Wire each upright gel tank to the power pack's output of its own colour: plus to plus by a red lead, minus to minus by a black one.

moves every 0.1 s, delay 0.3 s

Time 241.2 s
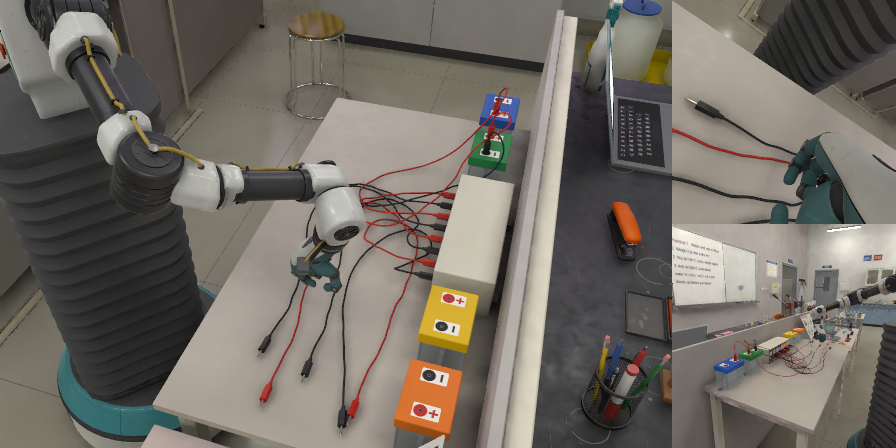C542 R490733460527596495419525553011t518529607i518565608m506543574r490540566l479539559e427646444

R465517483501492512500
R474519488501494509500
R484518493500496506500
R491515497
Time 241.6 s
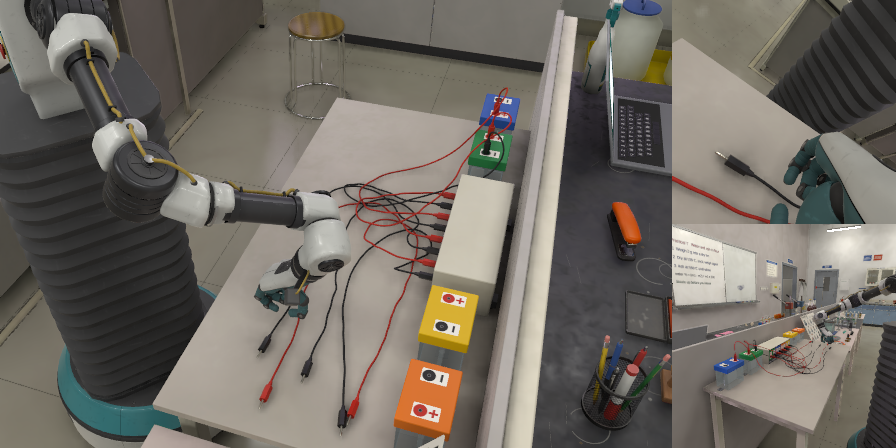C542 R472740451507600499409507540011t518529607i518565608m506543574r490540566l479539559e424650444

R497510500
R499504501
hold
hold
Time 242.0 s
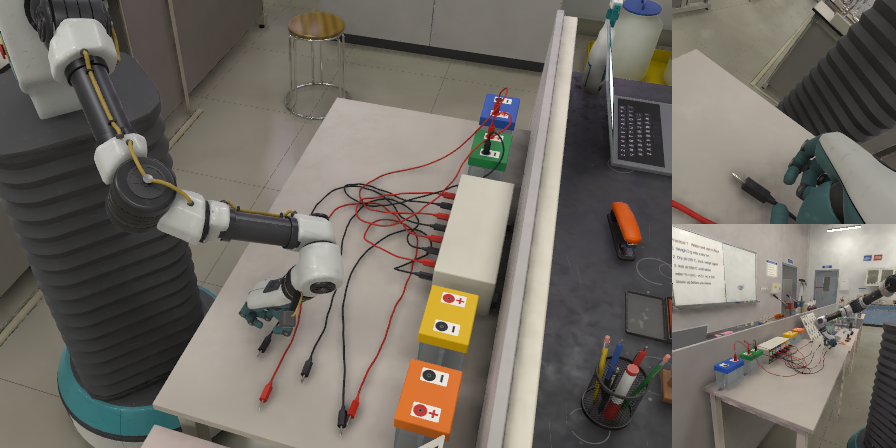C542 R466747448500600501407500536011t518529607i518565608m506543574r490540566l479539559e422661448

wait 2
R500504499t500505500i500495500
R500509499
R499512500500501500500i501495500
R499509501i501495500
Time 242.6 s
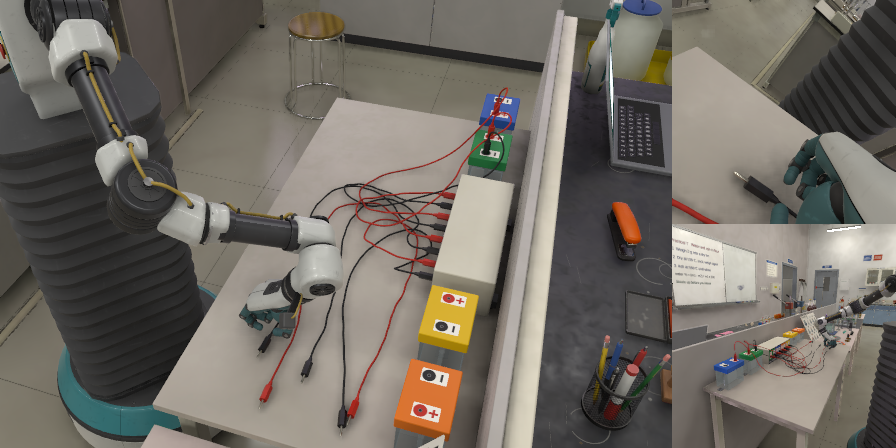C542 R466748448500600500407500536011t518529607i518565608m506543574r490540566l479539559e421662449

R499505501t500501500i501495500
R499502501t500502500i500495500
Rt500503500i500495500
Rt500499500i500495500
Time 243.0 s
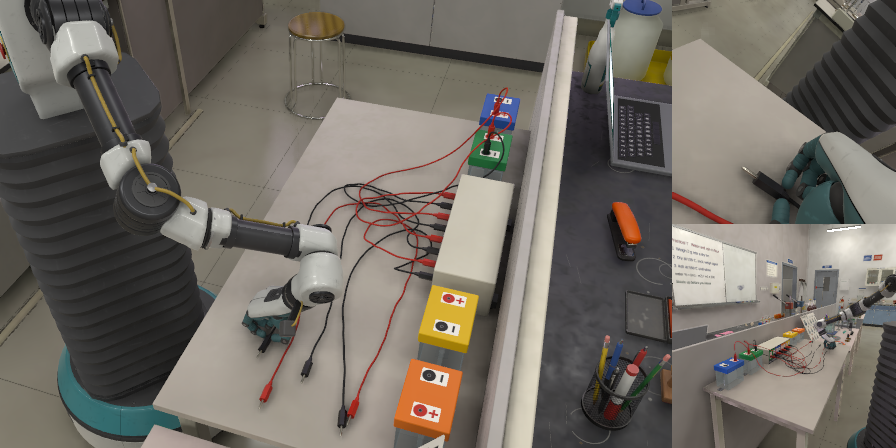C542 R466753447500600500407500537003t518534607i519559608m506543574r490540566l479539559e422667452

Rt500500499i500499499
Rt500503498i500498498m500500498r500500498l500500499
Rt501506497i501496498m500500497r500500497l500500497
Rt501505498m500500497r500500497
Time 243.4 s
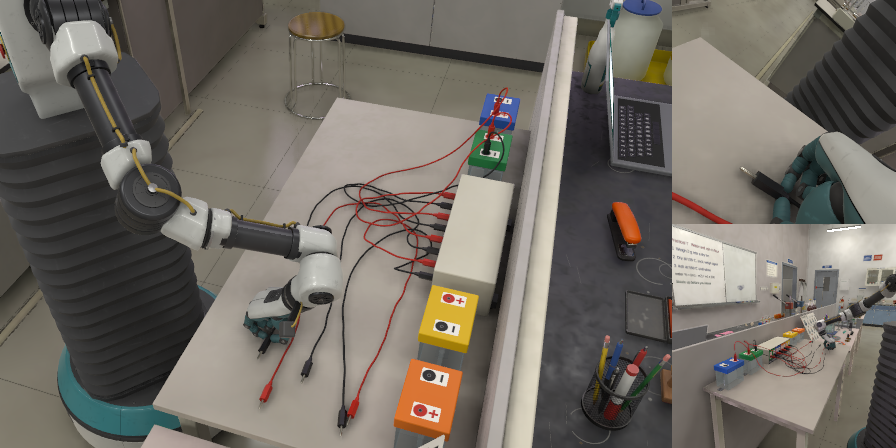C542 R466753447500600500407500537000t518535607i519555608m506543574r490540566l479539559e422668453

Rm500500497r500500497l501500497
Ri500495498m500500497r500500497
Rt500505498m500500497r500500497l501501498
Rm500500497r500500497l500500498
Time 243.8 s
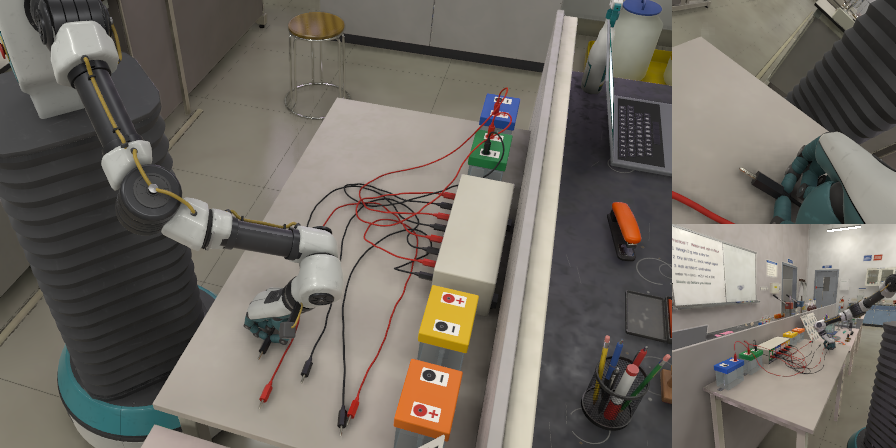C542 R466753447500600500407500537000t518536606i519554607m506544572r490540563l479539557e422668453

hold
Rm500500497r500501498l500500498
hold
R500498501m500500497r499501498l500501498
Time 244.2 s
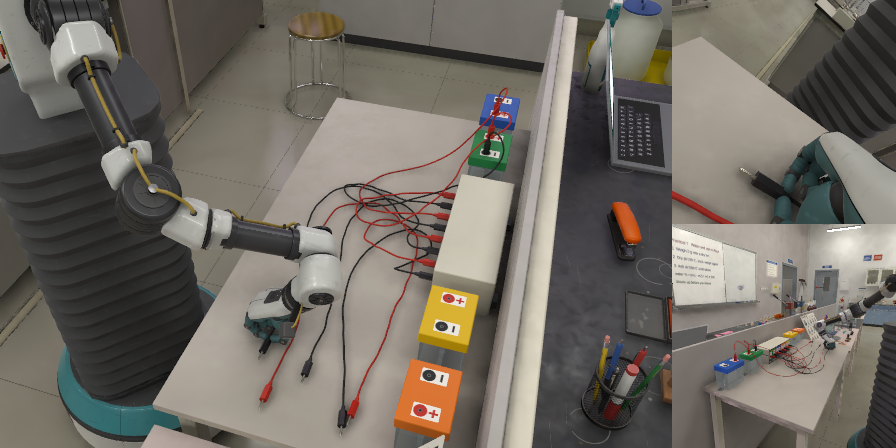C542 R466753447500600500407500537000t518536606i519554607m506544568r491540560l479540554e422668453

R500496501
R501491503
R501484505i501495498m500501499r500502499l500501499
R505476508499502499500
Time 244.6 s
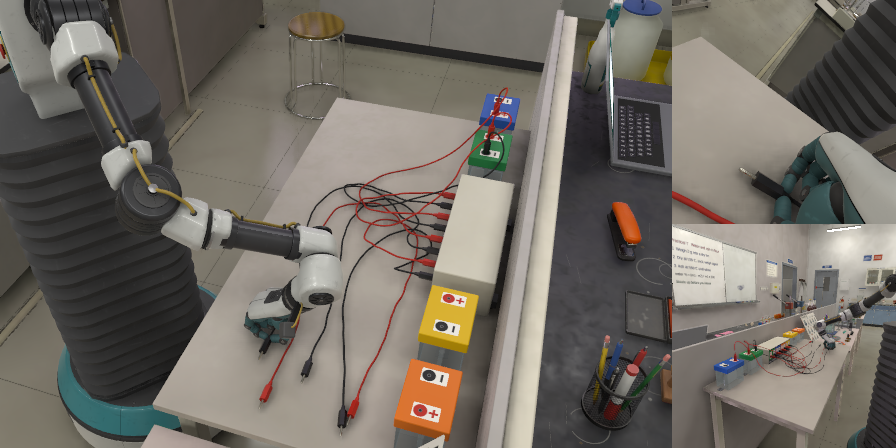C542 R466753447500600500407500537000t517536606i519554607m506544564r490541557l479540552e422668453

R511471512499505497500
R519470516499508495500
R526472518499512494500
R531475519499515493500
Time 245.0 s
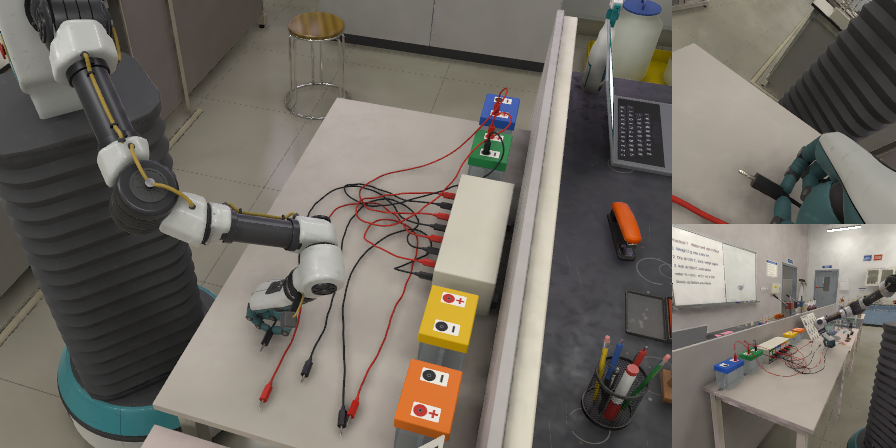C542 R468747449501600499408501538000t517536606i519553607m506545563r490542556l478541551e422663449

R534477519499518492500
R534478519499519491500
R534477517499519492500
R532477516500519493500
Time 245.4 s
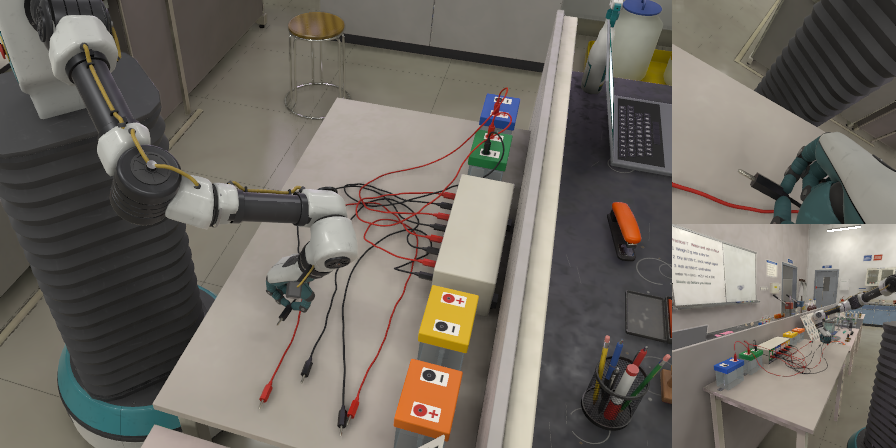C542 R479737456509600497416510553000t517536606i519553607m506545563r490543556l478541551e425654446

R532477515500520493500
R530477514500520493500
R529477513500520494500
R528478512500520494500
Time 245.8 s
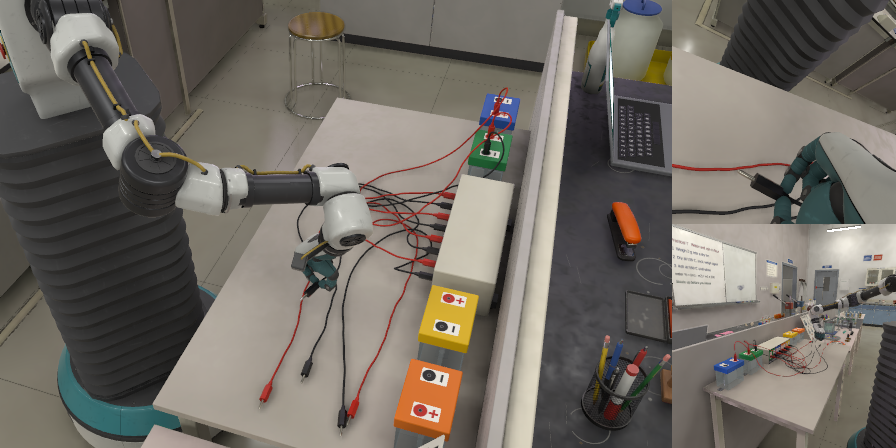C542 R493729462518598492434518573000t517536606i519553607m506545563r490543556l478541551e429650446

R528478511500520495500
R527479510500520495500
R526479509500520495500
R525480508501520495500
